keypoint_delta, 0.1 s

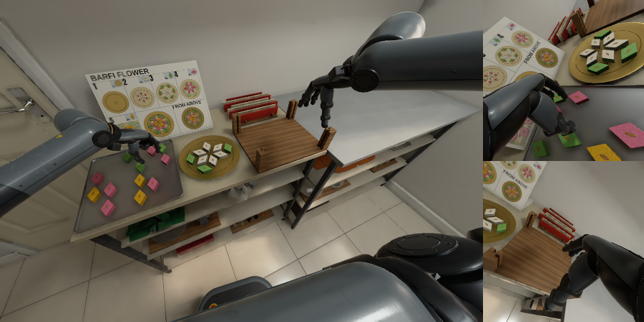R 222 269 442, 0 100 0, -25 0 97, 96, tips 17 -13 122, 29 106 123, 6 107 125, -18 107 121. L -350 436 424, 0 100 0, -42 0 -91, 32, tips 17 -13 124, 27 -80 125, 6 -44 75, -13 -40 67. Camera 498, 0 74 67, 100 0 0

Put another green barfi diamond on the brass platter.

R500500500500500500500500500 L461508489503499503499499495t500500500i500501500m500500499r500500499
